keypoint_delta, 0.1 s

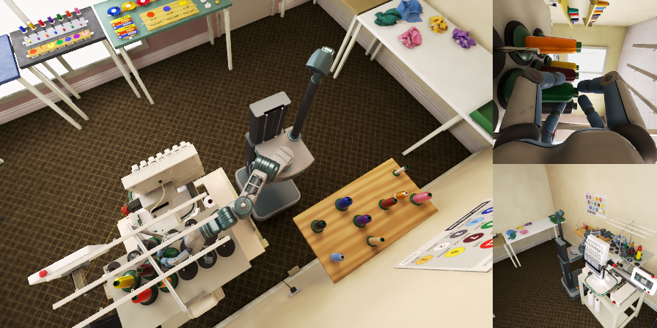R -292 932 15, -85 5 -52, -39 -73 56, 38, tips 0 -37 158, 19 0 151, 0 21 152, -38 0 157. Base. Camera 1338, 1 93 38, 100 -1 0

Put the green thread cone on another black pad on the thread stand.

R499501500504507494497494504t500495500i509500502m500509501r495500500 B500500500
